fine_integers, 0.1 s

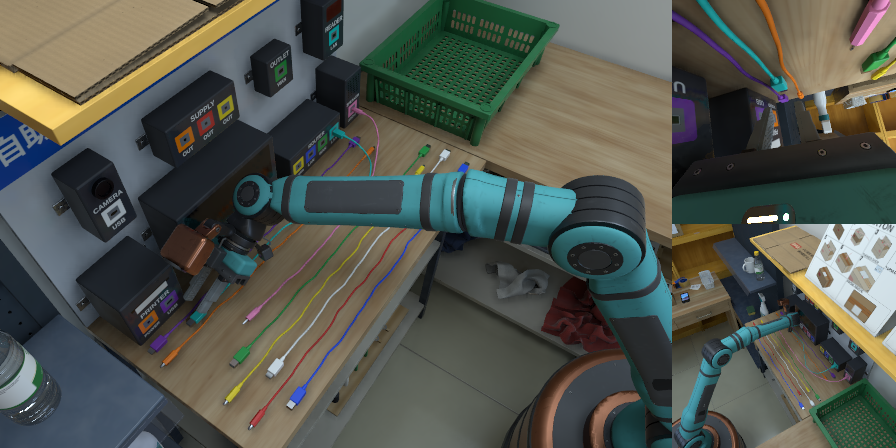R 995 258 50, 25 77 -59, -95 31 0, 30. Camera 551 615 906, 26 -57 -78, -91 -42 0
99460,25838,5040,-13494,18519,6844,2958

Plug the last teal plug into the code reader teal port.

99419,25824,2449,-13443,18558,6814,2958
